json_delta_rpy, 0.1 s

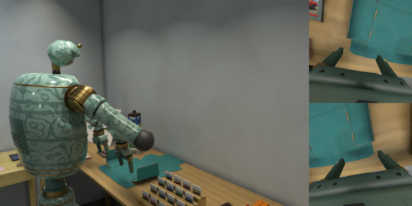R 323 -174 860, 19 2 -98, -16 -99 -5, 100. L 366 104 860, 16 -6 -99, -15 -99 4, 100. Base. Camera -571 -1319 1459, 69 71 -17, 72 -70 -1

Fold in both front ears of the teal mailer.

{"right": {"position": {"x": -0.3, "y": -0.2, "z": -10.6}}, "left": {"position": {"x": -0.7, "y": -0.2, "z": -10.4}}}
